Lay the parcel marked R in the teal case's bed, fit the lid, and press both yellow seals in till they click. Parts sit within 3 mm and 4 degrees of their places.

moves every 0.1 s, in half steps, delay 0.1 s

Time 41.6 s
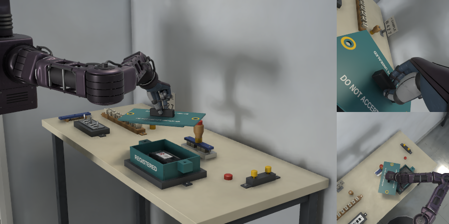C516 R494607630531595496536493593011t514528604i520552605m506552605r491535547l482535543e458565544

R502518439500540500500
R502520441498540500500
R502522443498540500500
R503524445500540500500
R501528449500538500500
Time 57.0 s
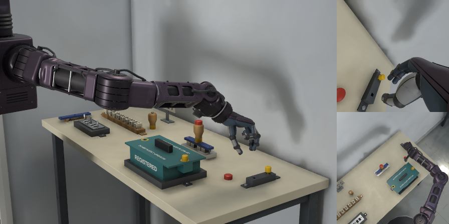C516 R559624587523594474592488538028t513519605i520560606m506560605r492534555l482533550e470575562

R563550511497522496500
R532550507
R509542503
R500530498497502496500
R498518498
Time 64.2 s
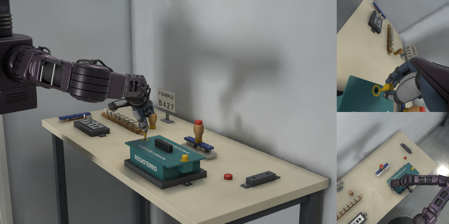C516 R480620629525596513489489599011t512526605i520549606m505550605r491536547l482535543e453563540

R498518502
R498518502
R498520502
R498520502
hold
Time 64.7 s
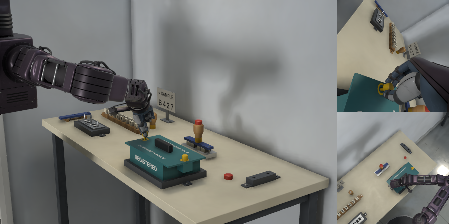C516 R479624629524596512489490599011t512526605i520549606m505550605r491536547l482535543e454565541

R498504502
hold
hold
R498498500t501507498i499496498m500498499
Rt499500500i500499500m500499500
R498496502t500498500i500502500m500502500
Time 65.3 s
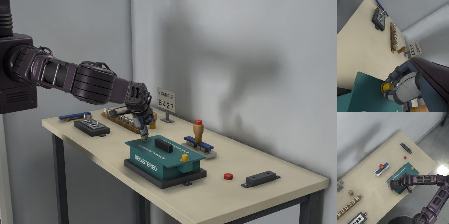C516 R479625629524596512489490599012t512526605i520549606m506551605r491536547l482535543e454565541

R498494502t500496500i500504500m500504500
R498488502t501493499i500510499m500508499r500500501l500500501
R500482500t501495500m500506500r500499504l501498503
R503480493t501499500i500505500r500499503l500499503
R506484487r500499505l501498503
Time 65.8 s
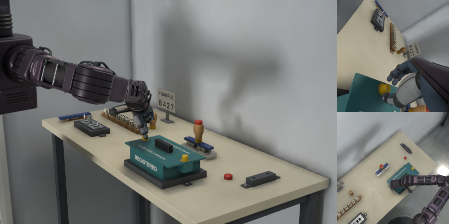C516 R480623629524596512489490599027t512519604i520559605m506558605r491535550l482534545e453564540

R509494480i500499500r500499504l500499504
R511502480r500499504
R506508489r500500502
R501510496r500500501l500500501
R498512502r500500501
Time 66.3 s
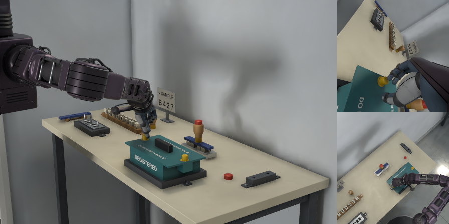C516 R482622625524596513489490599025t513520605i520558605m506558605r492534555l482533549e451562539

R498514502
R500518500
R500520500
R502524498
R502528500
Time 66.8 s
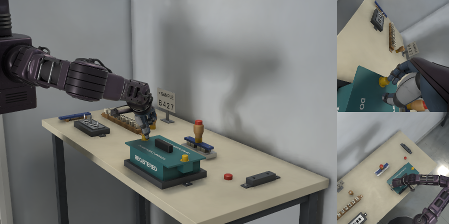C516 R481623625525596514489488599025t513520605i519557604m506558605r492534556l482533550e451562539

Ri501502502
hold
Ri502503502
Ri502504502
Ri502505502
R504512497t500488500i502519502m500512500
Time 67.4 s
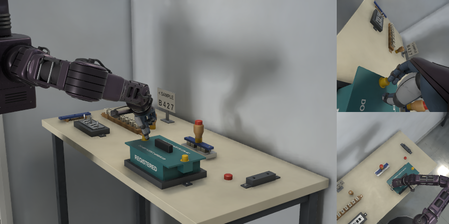C516 R481623625525596515489487599024t513520605i519556604m506558605r492534556l482533550e451562539

R504488497i503522501
R502458500t500490500i503524500
R499426504i501509499
R496410503i499496500
R496408501i498492500
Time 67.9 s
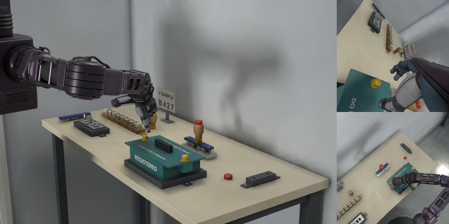C516 R482611625524596512489490599052t513508605i521577605m506570605r492534556l482533550e449560537

R500420500
R500432502
R501454504
R499478504
hold
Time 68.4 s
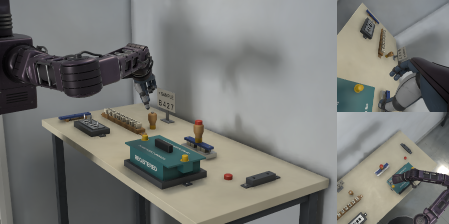C516 R482597625524596512489490599050t513508605i520571605m506570605r492534556l482533550e448559537

hold
hold
hold
hold
hold
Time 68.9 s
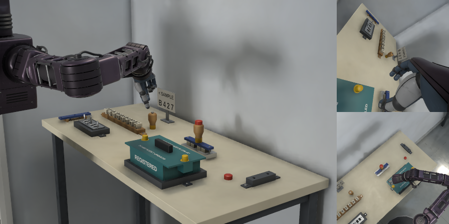C516 R482597625524596512489490599050t513508605i520571605m506570605r492534556l482533550e448559537

hold
hold
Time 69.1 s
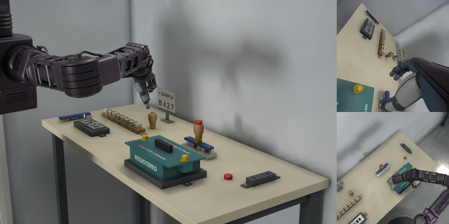C516 R482597625524596512489490599050t513508605i520571605m506570605r492534556l482533550e448559537

hold
hold
hold
hold
hold
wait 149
done
